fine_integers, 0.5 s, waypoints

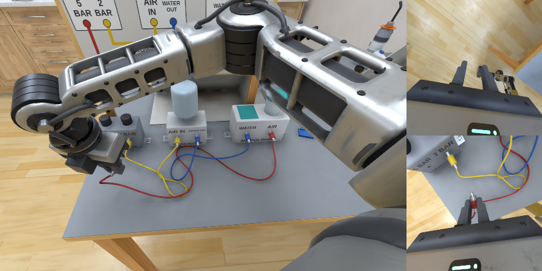R 421 23 935, 16 -14 -98, -62 -78 1, 14. L 429 400 1021, 10 0 -99, 0 -100 0, 33. Base. Head -27 46. Camera 112 -37 1292, 62 -32 -72, -46 -89 0
42125,2330,93460,28795,-10066,3068,1362,42919,39973,102078,-31350,-13,-1580,3295,0,0,0,-4744,8026

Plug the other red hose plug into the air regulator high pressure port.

50583,6193,90689,30168,-6313,3268,0,42929,39969,102067,-31362,-13,-1577,3295,11,-5,2,-4739,8024
